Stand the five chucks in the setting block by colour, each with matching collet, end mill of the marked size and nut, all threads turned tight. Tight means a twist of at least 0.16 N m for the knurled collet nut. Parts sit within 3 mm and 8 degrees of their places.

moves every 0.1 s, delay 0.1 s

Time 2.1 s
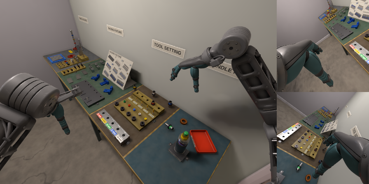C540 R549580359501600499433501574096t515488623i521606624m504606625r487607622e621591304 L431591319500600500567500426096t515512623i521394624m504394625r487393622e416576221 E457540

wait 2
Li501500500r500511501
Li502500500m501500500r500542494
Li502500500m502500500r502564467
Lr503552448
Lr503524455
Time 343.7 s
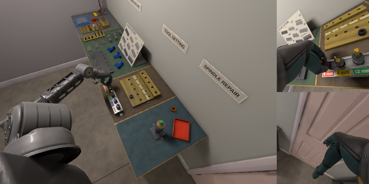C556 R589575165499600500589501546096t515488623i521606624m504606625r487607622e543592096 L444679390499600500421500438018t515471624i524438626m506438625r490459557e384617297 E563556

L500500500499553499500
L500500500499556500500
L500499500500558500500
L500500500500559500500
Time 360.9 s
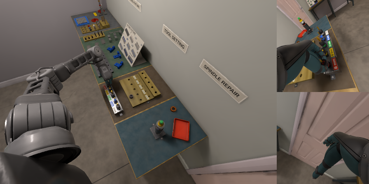C556 R589575165499600500589501546096t515488623i521606624m504606625r487607622e543592096 L444679390500600500442500581021t515472625i525436626m507437626r489457556e403605334 E563556

L500501499500481501500t500506499i500493499m500494499r500501501
L500502499500460501500i499493499m500495499r500501505e475511473
L500501499500447500500t500502500i499496500r501503506
L499500500500441500500t500499500i499499500m500499500r501502506
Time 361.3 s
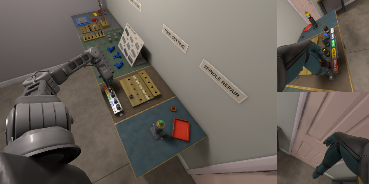C556 R589575165499600500589501546096t515488623i521606624m504606625r487607622e543592096 L444679390499600500412499547032t515477624i524429625m507431625r490459560e395609324 E563556

L500500500500440500500i500501500r500501505e470515450
L500499501500441500500r500500504
L500499500501442499500i500501500e483518449
L500500500501444499500e499533447
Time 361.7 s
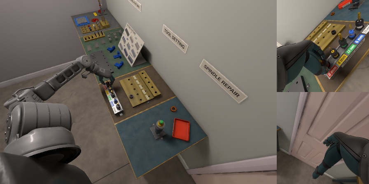C556 R588575165499600500589501546096t515488623i521606624m504606625r487607622e543592096 L444679390499600499405499468030t516476624i524430625m507431625r490460565e385615305 E563556

L501501499501446500500e510536453
L501500500500448500500
L501499501501449500500e523532469
L501500500501447500500
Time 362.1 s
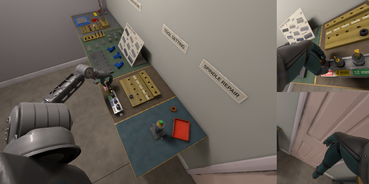C556 R588575165499600500589501546096t515488623i521606624m504606625r487607622e543592096 L444679390500600499450499413030t516476624i524431625m507431625r490460566e391628289 E563556

L501501499500443500500t499499500i500501500m500501500
L500501500500441500500t499495500i500505500m500505500
L501501500500440501500e563533500
L501500500500454501500t500495500i500505500m500505500e544519508
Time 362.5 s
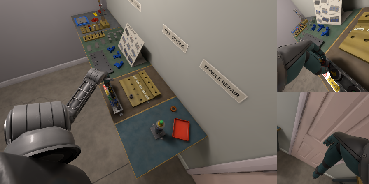C556 R589575165499600500589501546096t515488623i521606624m504606625r487607622e543592096 L444679390501600500517500402025t515473624i524434625m507433625r490460566e407641283 E563556

L501500500500476501500t501500500m500505500
Lt501497499m500502499
Lt501489497i499504498m499504498r500499498
Lt501482495i499507498m499505497r500500497
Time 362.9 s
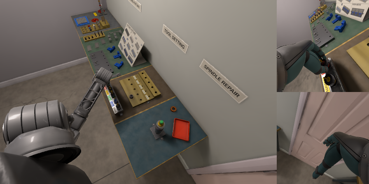C556 R589575165499600500589501546096t515488623i521606624m504606625r487607622e543592096 L444679390500600500547500412021t515472624i524436625m506436625r490460565e418646285 E563556

Lt501482495i499508498m500506498
Li499508498m500507498r500500497
L500500500500509500500t502474490i498514495m500512495r500500497
L500500500499522500500t504466484i497518493m499516492
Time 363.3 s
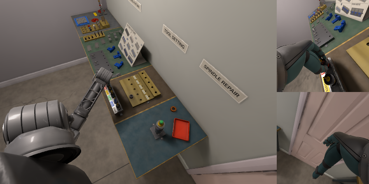C556 R589575165499600500589501546096t515488623i521606624m504606625r487607622e543592096 L444679390500600500544500410018t514470624i524437625m506437625r490460561e417645285 E563556

L499500500500532500500t505465484i497518493r500500497
L499500501500535500500t505465484i497519493m499517492e461480499
L499500500500535500500r500499497
L500499501500535500500
